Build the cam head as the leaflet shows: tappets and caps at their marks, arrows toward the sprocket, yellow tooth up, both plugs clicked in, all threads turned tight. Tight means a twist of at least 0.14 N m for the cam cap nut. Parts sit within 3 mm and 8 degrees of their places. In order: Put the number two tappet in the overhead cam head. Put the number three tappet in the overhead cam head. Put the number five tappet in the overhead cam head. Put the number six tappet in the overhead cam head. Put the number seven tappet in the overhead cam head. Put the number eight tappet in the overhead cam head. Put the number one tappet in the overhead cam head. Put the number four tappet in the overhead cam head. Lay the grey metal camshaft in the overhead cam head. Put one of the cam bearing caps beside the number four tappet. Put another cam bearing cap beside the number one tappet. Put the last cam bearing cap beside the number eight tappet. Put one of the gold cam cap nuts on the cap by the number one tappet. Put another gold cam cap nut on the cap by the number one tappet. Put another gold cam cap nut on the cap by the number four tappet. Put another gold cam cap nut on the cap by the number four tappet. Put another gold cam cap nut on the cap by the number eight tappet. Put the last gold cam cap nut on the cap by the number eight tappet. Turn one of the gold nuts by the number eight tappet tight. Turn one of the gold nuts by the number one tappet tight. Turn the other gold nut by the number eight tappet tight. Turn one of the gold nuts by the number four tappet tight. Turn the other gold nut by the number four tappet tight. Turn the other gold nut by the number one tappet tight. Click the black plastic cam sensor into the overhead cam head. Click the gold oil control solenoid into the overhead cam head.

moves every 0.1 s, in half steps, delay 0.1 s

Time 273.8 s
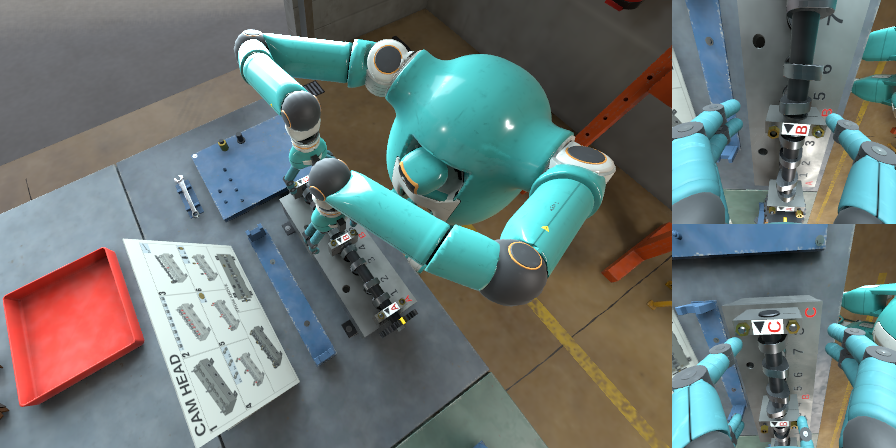C565 R481663356500600499585500552095t500444646i512555647m488555646e447622421 L494662316501600499585500553095t500557646i512444647m488445647e557603277

R465502533t500505501 L535502465
R476502496t500507501 L523502502t500495501
R497500463 L503500537
R520500456t500501500 L478500543
R533500471t500499500 L464500530
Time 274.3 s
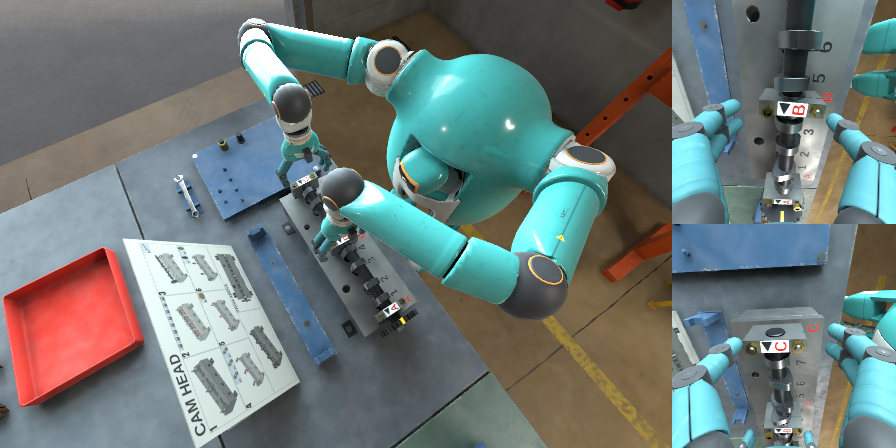C565 R476663358501600499585500552095t500444646i512555647m488555646e448621426 L499662313500600499585500553095t500557646i512444647m488445647e561603273

R524500506t500499500 L476500496
R505500537 L498500462
R480500544 L524500456
R465502535 L538500464t500497500
R475502497t500506501 L523502502t500495501
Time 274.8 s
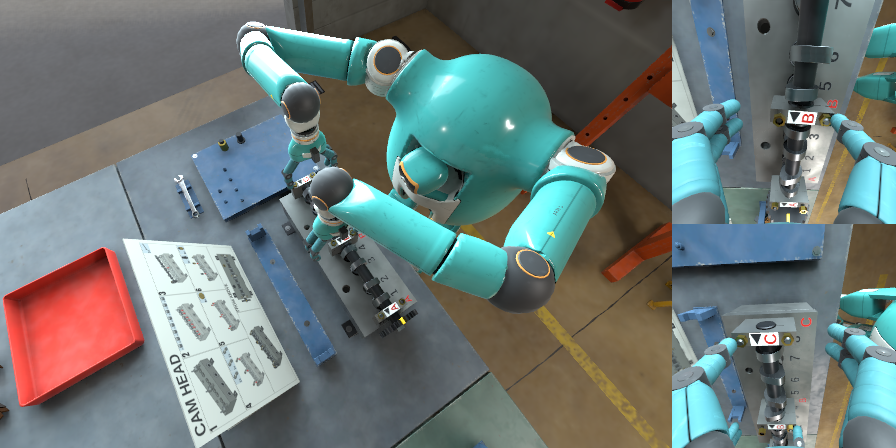C565 R479662361500600499585501552100t500438645i512555647m488555646e448621428 L497662311500600499585500553100t500561645i512444647m488445647e560603274

R497500463e490506458 L501500536t500498500
R520502456t500501500 L478500543e469494530
R533500471 L464500530e467496534
R524498506 L476500496t500501500
R504502539 L498502462
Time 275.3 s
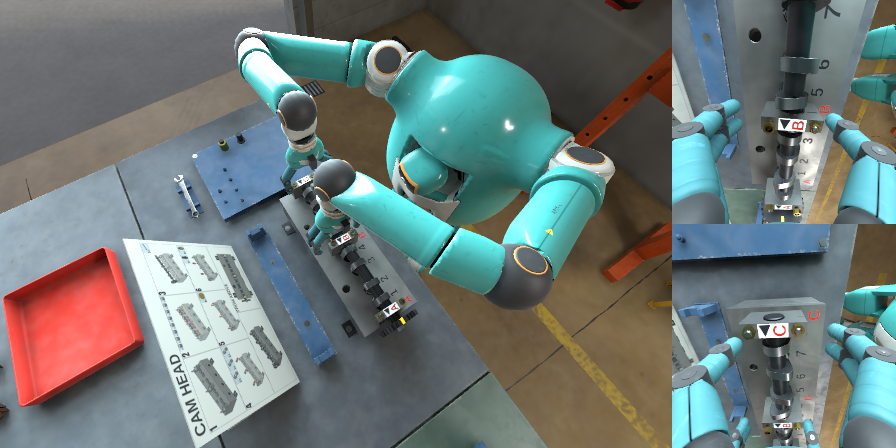C565 R480663355500600499585500552095t500444646i512555647m488555646e447622420 L495662317500600499585500553094t500556645i512444647m488445647e557603277

R480500544 L522500455
R467502534 L538500464
R477504496t500506501 L525502503t500494501
R495500463 L503500537
R520498456 L477500542t500499500
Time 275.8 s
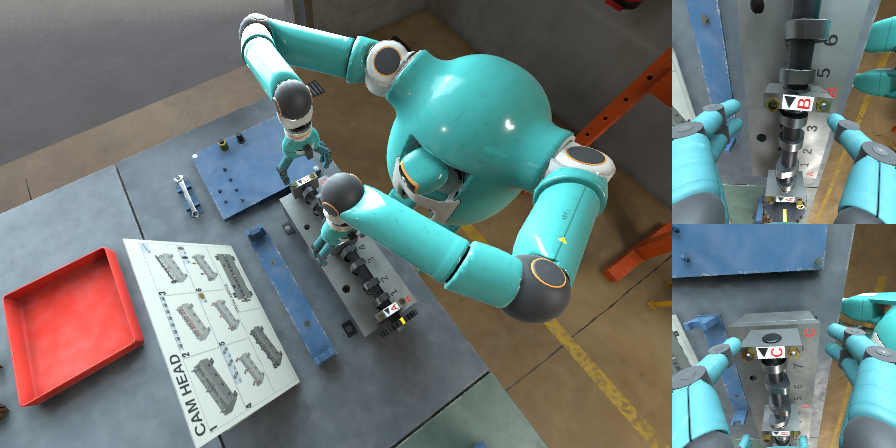C565 R476663361500600499585500552095t500443645i512555647m488555646e449620430 L500662311500600499585500553096t500557645i512444647m488445647e562603272

R533500471t500499500 L463500529
R524500506t500499500 L476500496t500501500
R504500539 L499500462
R480500544 L524500456
R465502535 L538502464
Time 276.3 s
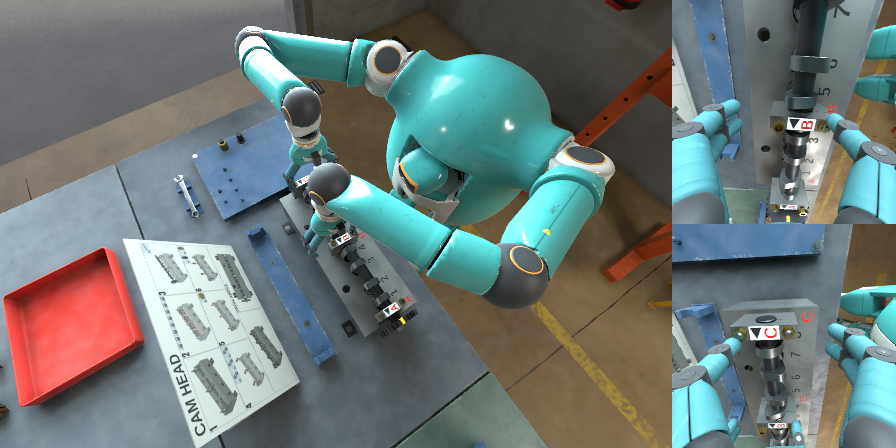C565 R480662358500600498585501552099t500439645i512555647m488555646e448621424 L495662314500600500585500553098t500560645i512444647m488445647e558604275

R476504496t500506501 L523502502t500495501
R497500463 L504500535t500498500
R520500456t500501500 L497500531e489490515
R534500469
R526500505 L502500501
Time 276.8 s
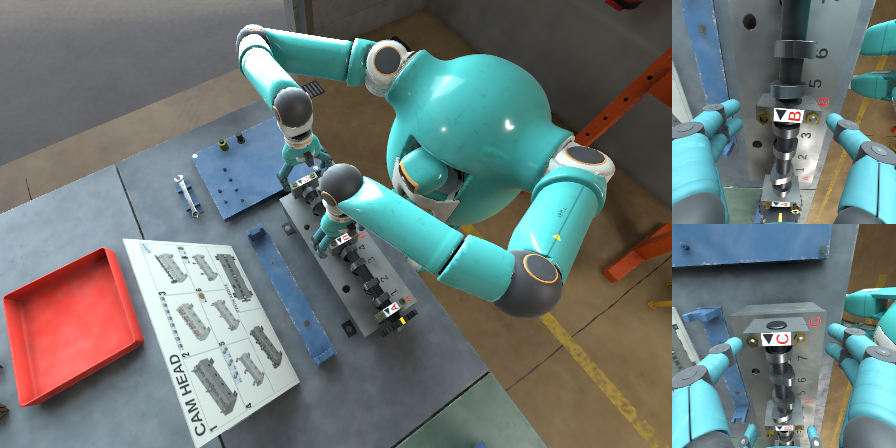C565 R478663356501600499585500552095t500444646i512555647m488555646e447622423 L499662314500600499585500553095t500556646i512444647m488445647e561603273

R505500537
R477500547
R464502536
R477504498t500505501
R494500464
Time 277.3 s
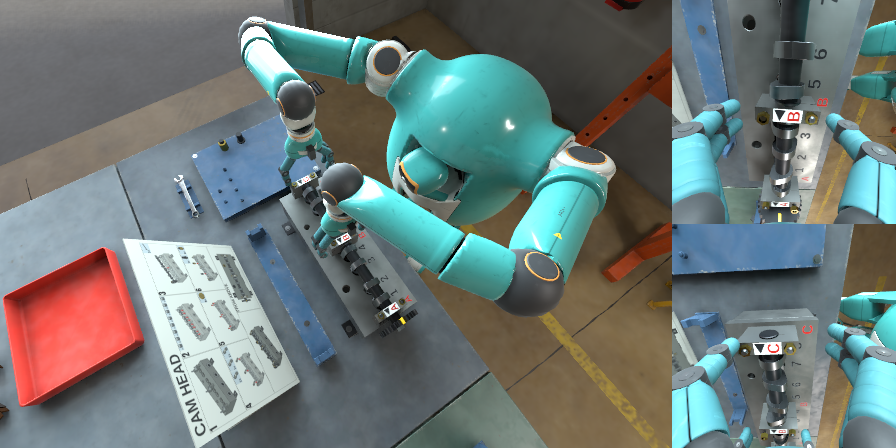C565 R477663362500600499585501552096t500442645i512555647m488555646e449620431 L499662314500600499585500553095t500556645i512444647m488445647e561602274

R501500468
R501500487
R500500500t500499500
hold
hold
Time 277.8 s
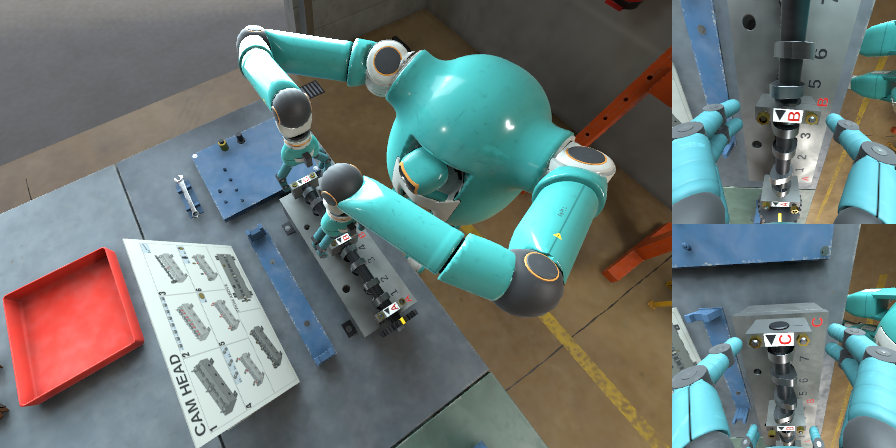C565 R476663357500600499585500552095t500444646i512555647m488555646e448622425 L499662314500600499585500553095t500556645i512444647m488445647e561602274

hold
hold
R500500500 L500500500
hold
hold
R498490499t500509500i500492500m500491500 L499484497t500492500i500507500m500507500
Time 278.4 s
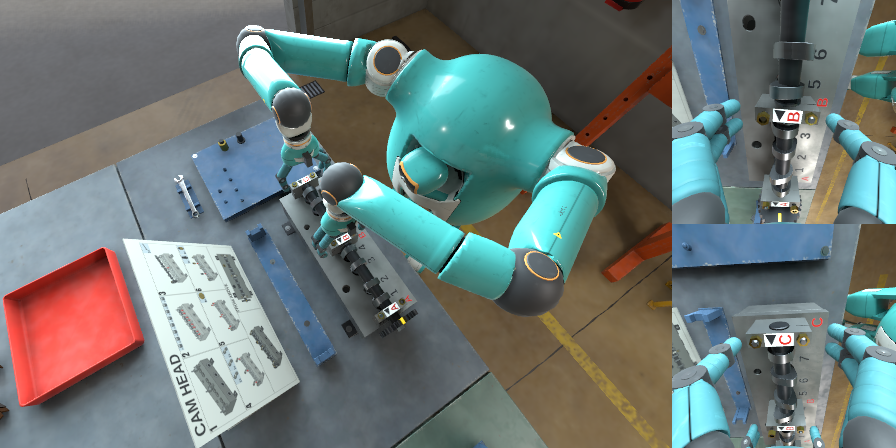C565 R476663357500600499585500552096t500443646i512555647m488555646e448622425 L499662314500600499585500553095t500556645i512444647m488445647e561602274

R498480499t500512499i500488499m500487498 L500470500500496500500t500489500i500511500m500511500
R496476498500498500500t500511499i500488497m500487496 L503470503500474500500t500490500i500511499m500511499
R494480495500496500500t500506498i500487490m500487488 L506480507500450500500t500494498i500511493m500511493
R492484494500496500500t500504497i500486485m500487486e502486496 L507488508500442500500t500496497i500512487m500512487
R490486493500494500500t500505495i500489488m500489490e503480499 L509492509500440500500t500496495i500512486m500512486
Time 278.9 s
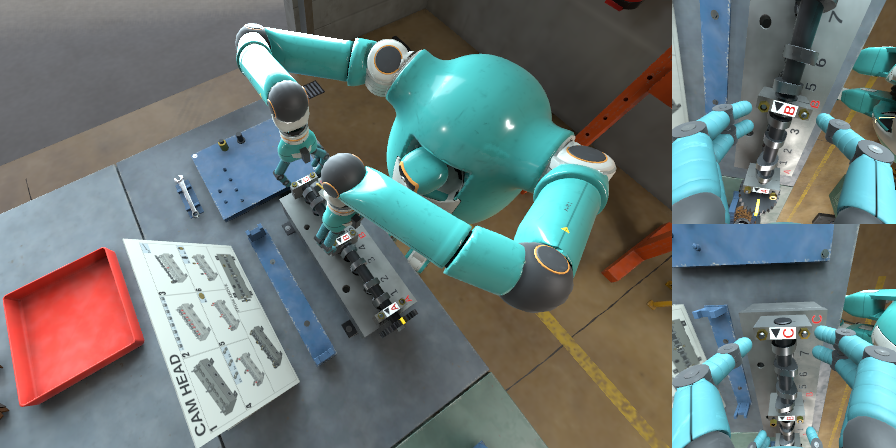C565 R475658356500600499584500554064t500456644i512537640m488536638e448621424 L500656315500600499569500572067t500545644i512460643m488460643e562599274

R484490491500492500500t500507491i500497494m500497495e501484498 L508494510500440500500t500493491i500510490m500509490
R480498486500492500500t500512487i500497498m500497498e500492496 L508498510500442500500t500488487i500503496m500503496
R478500486500490500500t500510490 L510500511498442499500t500489490i500502499m500502499
R478498486499490502500t500507500i500495499m500495499 L508500510497442501500t500493498i500502499m500502499
R484506491500492500500t500493506i500499500m500499500 L508508510500440500500t500498506i500508498m500508498e504482506
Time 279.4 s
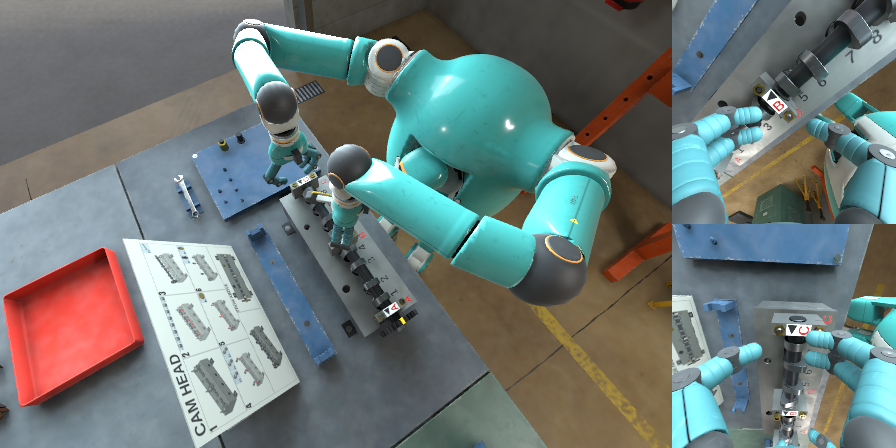C565 R470656353500600499580500560042t500470630i512529631m488528630e448617423 L503655318500600499520501598042t500530630i512471631m488471631e563594276

R490510493500494500500t500497500 L509506509500438500500t500506504i500501500m500501500
R492512494500496500500t500500496 L507510508500434500500t500501496
R494514495500496500500t500504495 L506512507499434502500t500498494
R496514498t500503498 L505514504500446500500t500499497i500501500m500501500
R498510499t500503499i500496499m500496499 L501514503500464500500t500493497i500506498m500506498
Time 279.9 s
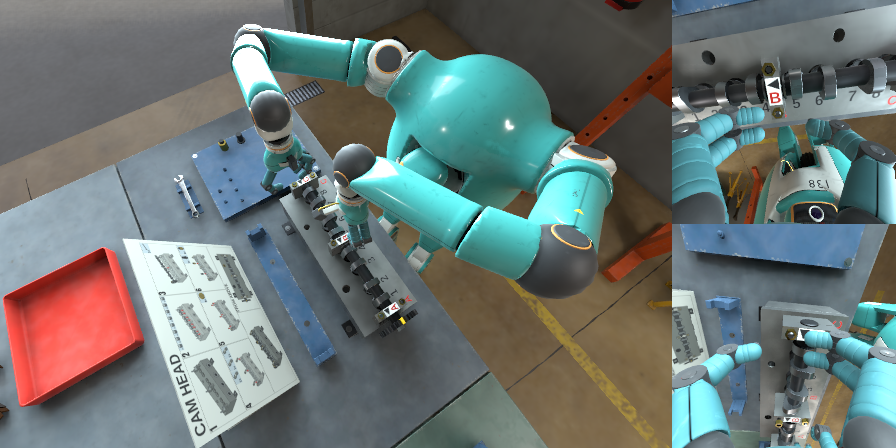C565 R467659351501600499577500564042t500469630i512528631m488527630e447620421 L505658320500600499461501592040t500530630i512473631m488473630e564590277

R500506500i500501500m500501501 L502510501500482500500t500499499i500499500m500499500
Rt500501500i500501500
Rm500502501 L500500500
Rm500501500
hold
hold
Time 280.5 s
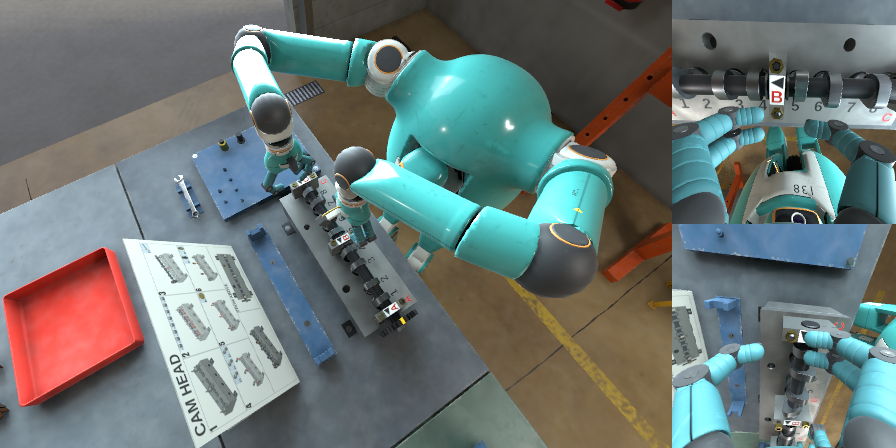C565 R467660351501600499577500564040t500471630i512528630m488528631e447620422 L505660320500600499450501587039t500529629i512472630m488472630e563590278

hold
L499500502
hold
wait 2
R492502494 L497500507502500501500
R485504489 L491504516
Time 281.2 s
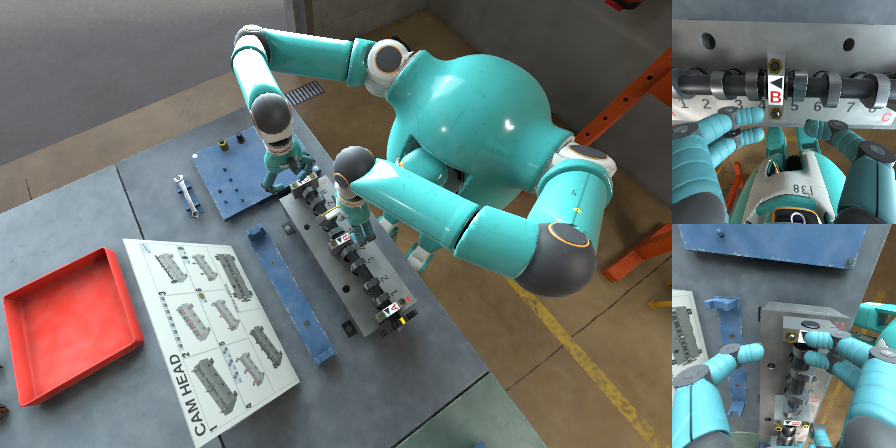C565 R467660351501600499577500564040t500471630i512528630m488528631e447620422 L505659321500600499450501587039t500529629i512472630m488472630e563590278

R483510488 L489510519
R487514490 L491514516
R492512494 L495514506
R497510497 L499512502
R503508497 L498508499
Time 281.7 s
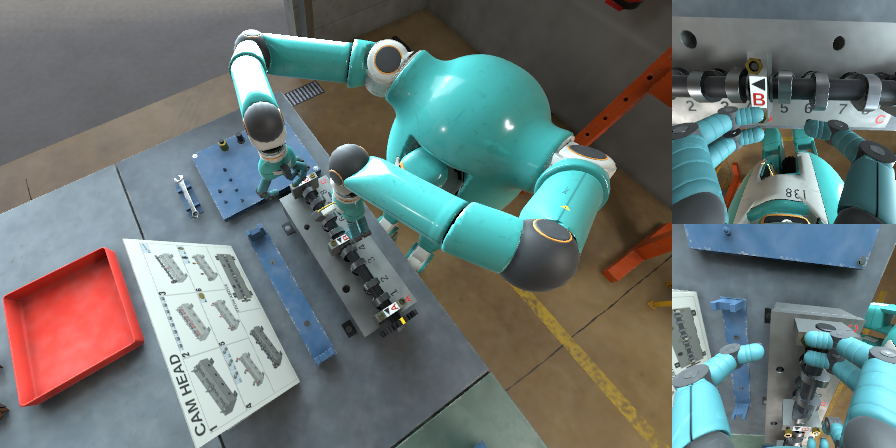C565 R464663349501600499577500564040t500471630i512528630m488528631e447622420 L502662324500600500450500587039t500529629i512472630m488472630e560591280

R503506497 L496506498
R499504502 L502504501
R495504506 L507504503
R498502504 L502502501
R503504497 L496502498
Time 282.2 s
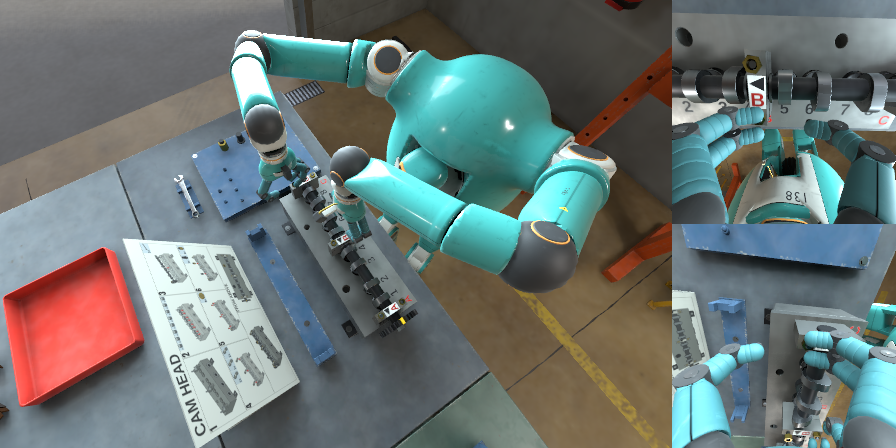C565 R463664349501600499577500564040t500471630i512528630m488528631e447623420 L503664325500600500450500587039t500529629i512472630m488472630e560592279

R502506496 L496506498
R498506499500502500500 L500506500502504501500
R496504505500520500500 L505506502502522501500e503500497
R494502508500540500500 L509504504500540500500
R493502510500550500500 L511504505500548500500m500499502
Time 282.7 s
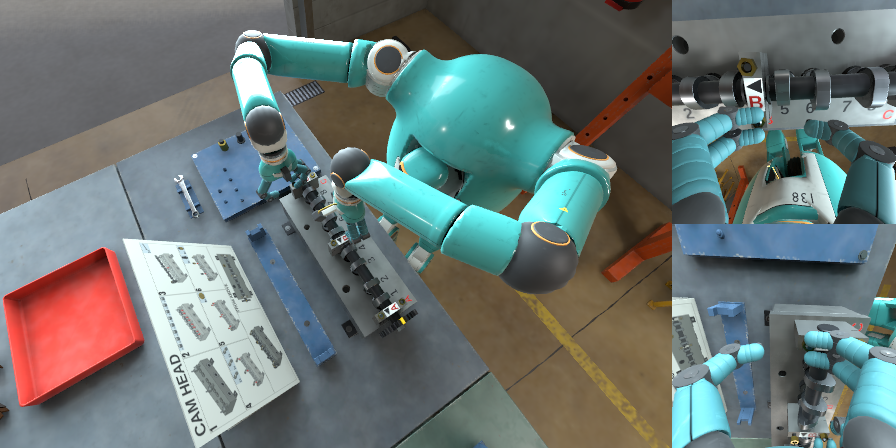C565 R463665349501600499583500556040t500471630i512528630m488528630e447623421 L503664325500600500460500592039t500529629i512472630m488473629e560592279

R494502513500550500500 L514504504500550500500m500498502
R495502511501550503500i500501501 L514504502500552500500m500497503
R497502512501550503500m500499500 L513502499501552498500
R499502513500550500500 L512502499503550499500m500496503
R499502513500550500500 L512504497502550501500m500495503
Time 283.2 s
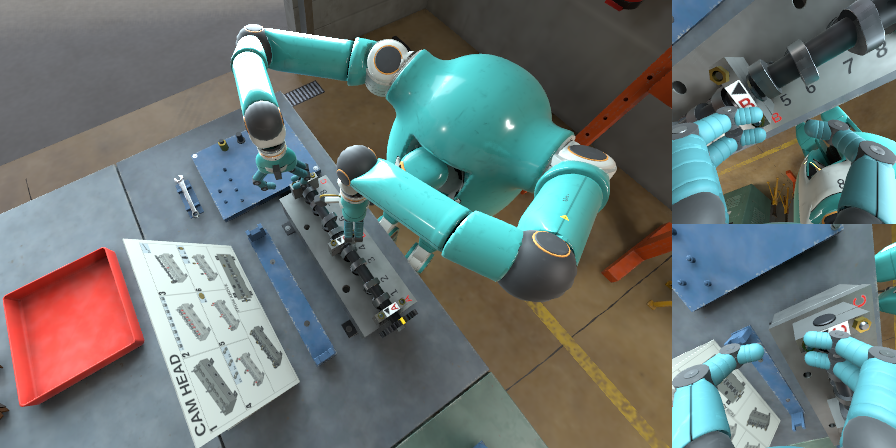C565 R462665352500600499599500512040t500471630i512527630m488529630e448622424 L506664325500600500507500600039t500529629i512471631m488474630e561595277

R499502513500550500500i500502502e504486520 L513504495500550500500
R501502513500548500500 L511504494500548500500m500494503
R500502509502530501500m500498501 L506504496500530500500
Ri500503502m500497500 Lm500493503
Lm500493504
